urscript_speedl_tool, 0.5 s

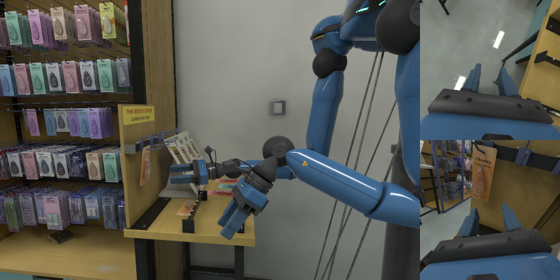R -137 245 819, -99 4 -12, -13 -39 91, 52. L 34 292 524, -57 82 -5, -9 0 100, 40. Base. Camera 410, 0 14 99, 100 2 0

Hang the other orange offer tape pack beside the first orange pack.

speedl(in_tool([-0.060, 0.042, -0.027, 0.42, -0.48, -0.24]), a=5) # right
rq_move(123) # right
speedl(in_tool([0.000, 0.000, 0.000, 0.00, 0.00, 0.00]), a=5) # left
rq_move(147) # left
set_base([0.000, 0.000, 0.000])
